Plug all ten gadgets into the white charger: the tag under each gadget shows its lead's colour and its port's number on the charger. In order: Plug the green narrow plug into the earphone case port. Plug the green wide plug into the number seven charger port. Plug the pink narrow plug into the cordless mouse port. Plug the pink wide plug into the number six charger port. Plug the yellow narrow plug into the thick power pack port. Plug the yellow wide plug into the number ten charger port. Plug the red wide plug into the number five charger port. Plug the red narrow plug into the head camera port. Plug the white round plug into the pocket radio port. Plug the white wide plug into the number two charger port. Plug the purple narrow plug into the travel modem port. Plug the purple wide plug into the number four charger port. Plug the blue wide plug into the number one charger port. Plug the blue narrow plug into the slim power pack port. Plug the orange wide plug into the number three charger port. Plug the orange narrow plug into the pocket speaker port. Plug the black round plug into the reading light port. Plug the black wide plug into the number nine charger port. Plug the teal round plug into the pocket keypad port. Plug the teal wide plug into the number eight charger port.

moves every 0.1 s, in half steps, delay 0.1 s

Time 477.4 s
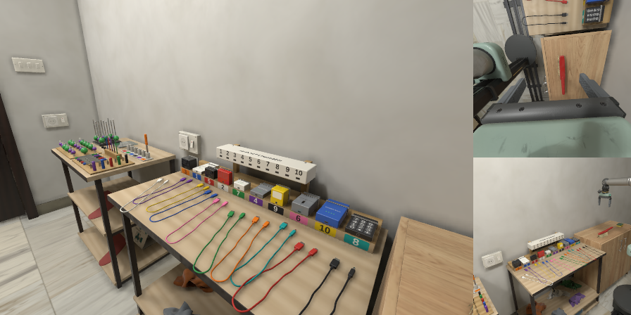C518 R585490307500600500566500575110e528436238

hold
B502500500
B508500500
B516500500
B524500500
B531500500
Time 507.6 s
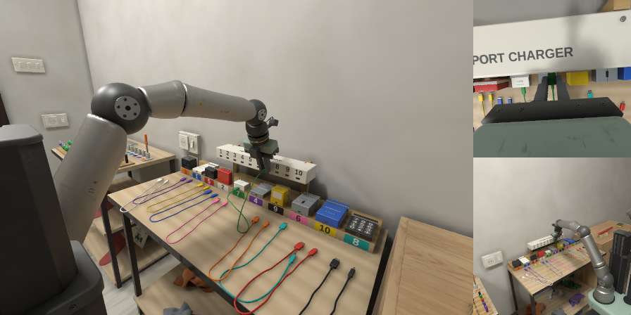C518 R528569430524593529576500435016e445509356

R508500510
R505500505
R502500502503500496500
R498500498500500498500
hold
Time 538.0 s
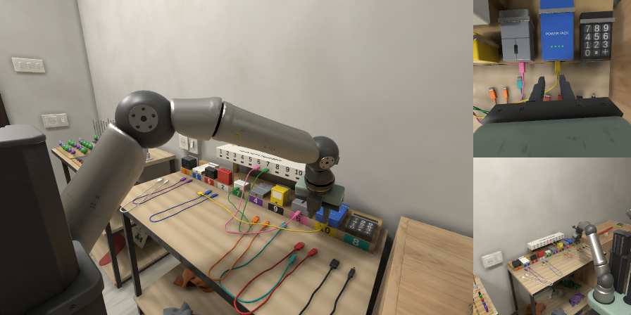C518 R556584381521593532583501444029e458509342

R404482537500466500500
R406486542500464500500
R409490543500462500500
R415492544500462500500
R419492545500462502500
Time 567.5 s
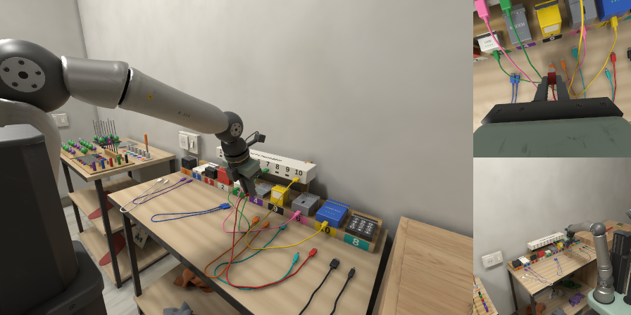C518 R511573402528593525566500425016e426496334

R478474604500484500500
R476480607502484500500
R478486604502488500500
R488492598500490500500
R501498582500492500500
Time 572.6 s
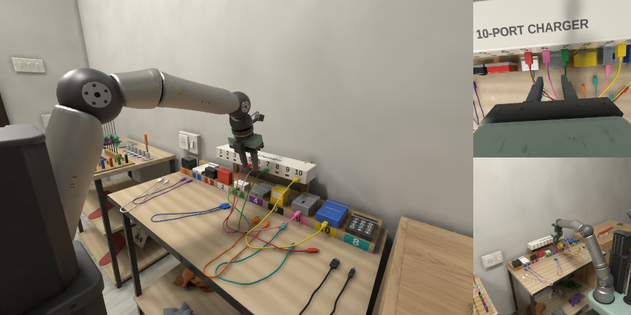C518 R517566421521594525576500435036e435502348

R550526408493500507500
R548528408493500507500
R546528407491500506500
R548526408491500506500
R548526408493500507500
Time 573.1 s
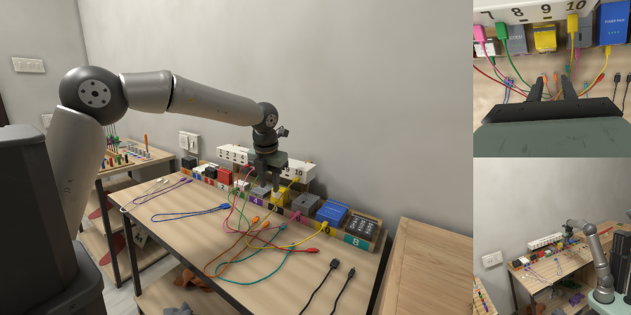C518 R530573395516597518576500435036e442503344

R548528408493500507500
R547528410493500505500
R547528410493502505500
R543526419
R536522434497500504500
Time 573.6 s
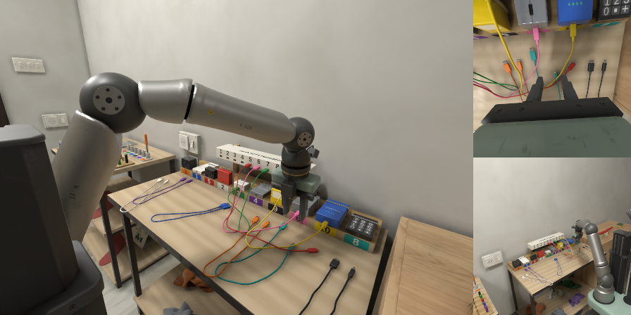C518 R543581370510599512576500435036e452506342

R524516452
R515512468
R507506485
R503502496
hold
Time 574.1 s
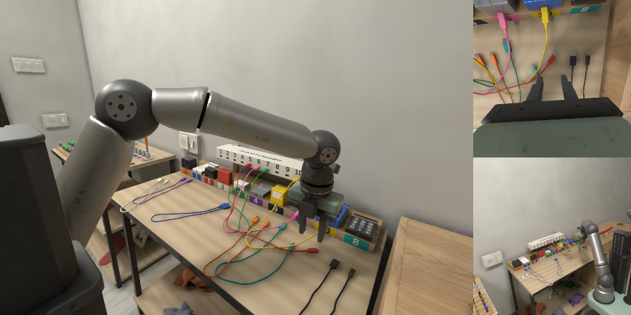C518 R548584360509599511576500435036e456507341

hold
hold
R503502513500504498477
R507504524501510496473
R506504522504520493500
R504502511504530491500
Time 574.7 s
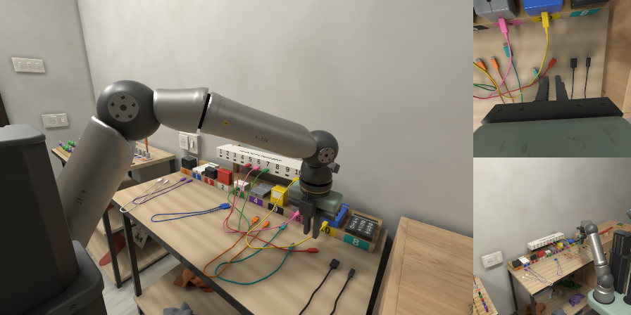C518 R549585363512599511572499431008e455507342

R503500505506536489500
R503502507506536489492
R501502504506534489500
R501502504504534489500
R504502503504536491500
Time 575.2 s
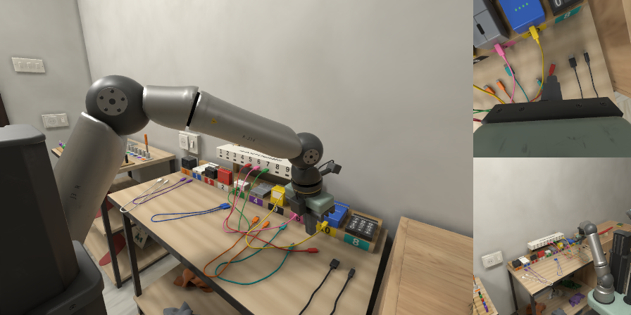C518 R550585365525596510545498411000e449505344

R503504505506536491500
R503504505506534489500
R503504505504532489500
R505514505504522493500
R505520503501510496500
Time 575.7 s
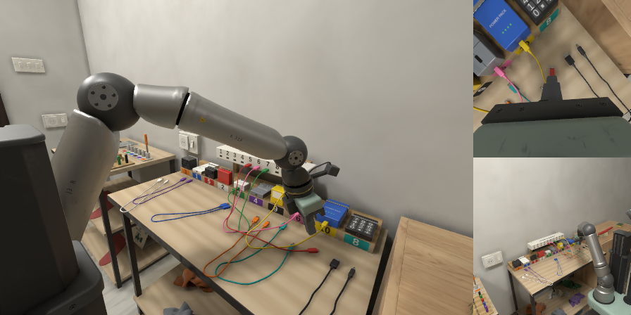C518 R551587366537593505514499401000e445505348

R504514501
R502504502500500500500
R500498500
hold
hold
hold
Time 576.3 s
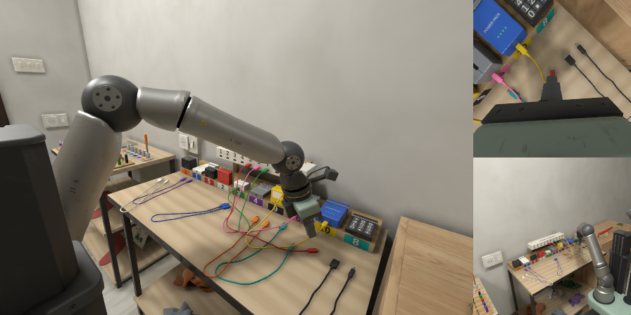C518 R552589367538593504512500401000e445506349

R506520499500498500500
R512540500500496502500
R508546500500496502500
R502538498500498500525
R500522500
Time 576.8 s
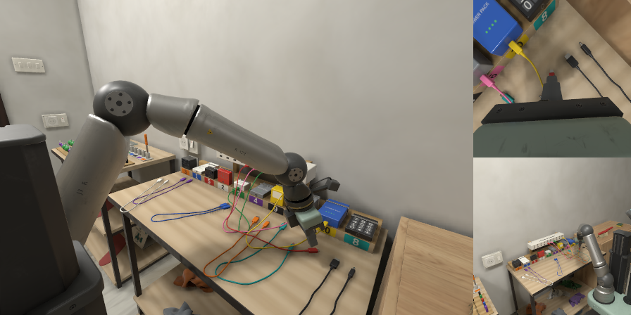C518 R553598366537593505514500401015e449508351

hold
hold
R500502500
R500514500
R500526500
R500518500
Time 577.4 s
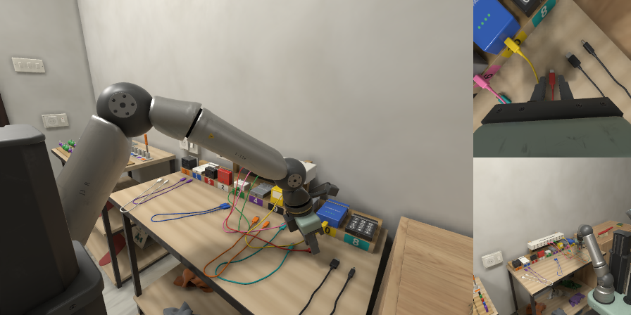C518 R553601367537593505514499401025e451509352

hold
R500504500500500500475
hold
hold
hold
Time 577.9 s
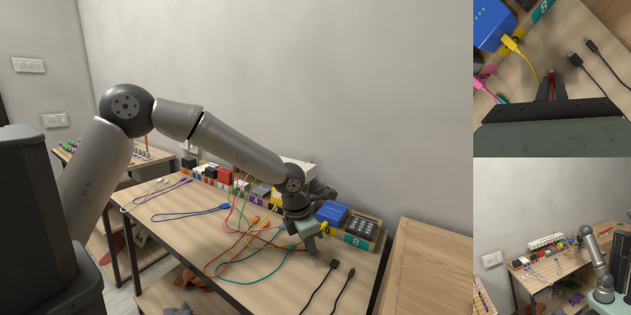C518 R553602367537593505514500401012e450509351

R498494498
R495478497
R490464498
R488462498
R492472500
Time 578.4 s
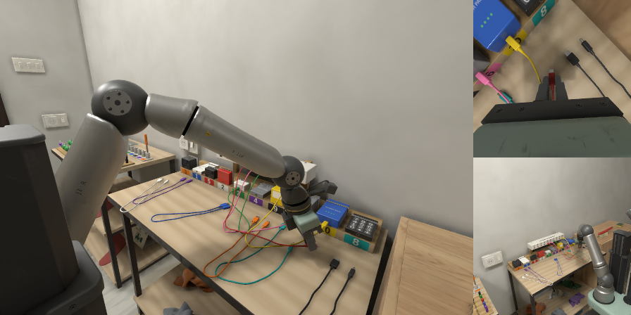C518 R551596366537593505514500401012e447507349

R496486501
hold
hold
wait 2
R495484503
R486466507
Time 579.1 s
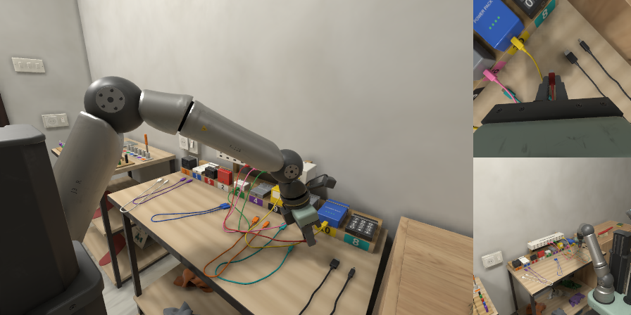C518 R551594366537593505514500401012e445506349

R465460523500496500500
R441464539500490500500
R425470548500488500500
R417476554500488500500
R416482560500486502500
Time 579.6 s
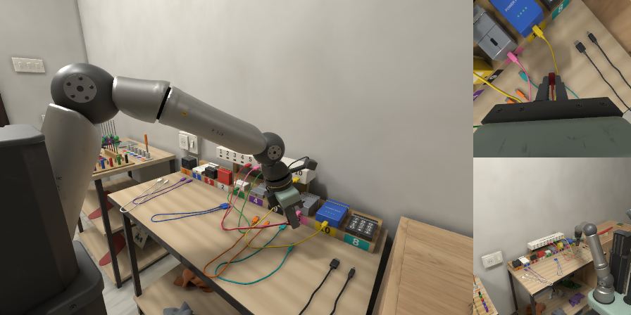C518 R536584376537593508521500402012e432499342

R418486563500484502500
R421490567500482500500
R422494570500482500500
R424496570500482500500
R426496572502480500500
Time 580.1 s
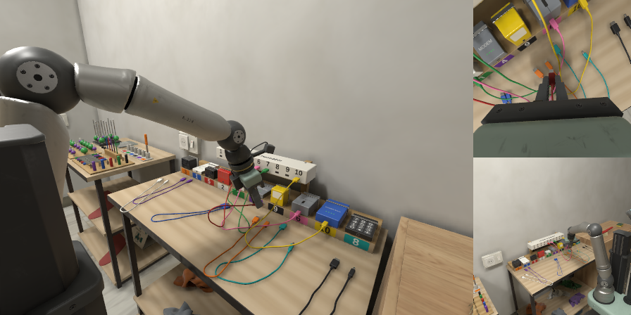C518 R514581394535593513536499407012e423496337

R425496574502480502500
R425498574500482502500
R427500575500480500500
R429502577500480500500
R431504578500482500500
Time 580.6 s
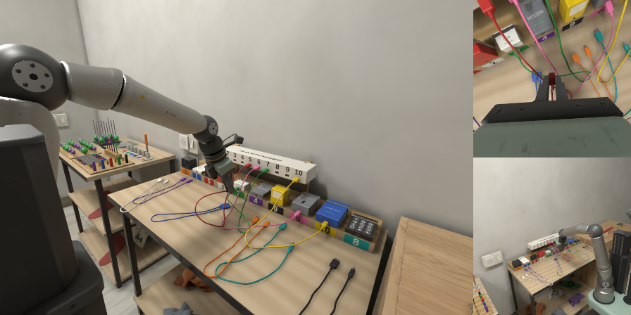C518 R493580415532593520553500415012e419496339

R431506578500482500500e495506523
R433510578502482500500e496508530
R436514581502482500500
R437518585500482500500
R444522584500484500500
